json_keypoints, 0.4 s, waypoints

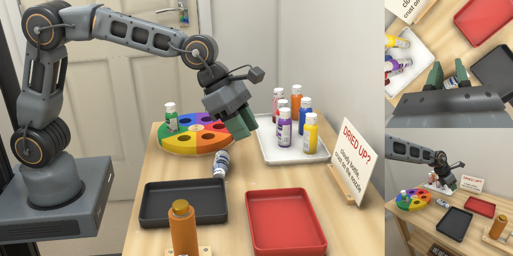R 567 -173 118, 42 -28 -86, -55 -83 0, 28. Base. Camera 474 -928 492, -2 90 -43, 100 -2 -9
{"arm": {"points": [516.5, -140.2, 221.5, 580.7, -153.2, 118.1, 554.2, -193.4, 117.9]}, "base": [0.0, 0.0, 0.000]}

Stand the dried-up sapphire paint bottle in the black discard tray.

{"arm": {"points": [534.1, -149.3, 223.0, 581.6, -144.9, 106.4, 522.2, -192.7, 105.4]}, "base": [0.1, 0.0, 0.000]}
